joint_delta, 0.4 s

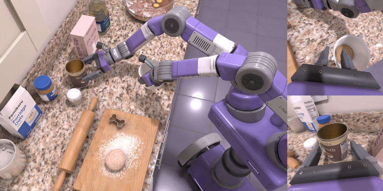R joints 59 50 5 76 111 39 29, 535 -643 66, 93 -19 -31, -20 -98 0, 94. L joints -71 74 -19 70 49 26 128, 316 -444 95, 10 -61 -79, -97 -22 4, 39. Torso joints 285. Camera 638 152 967, -26 -49 -83, -87 48 -1

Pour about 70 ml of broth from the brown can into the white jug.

R542402495642510550462500 L487395491602490508486554
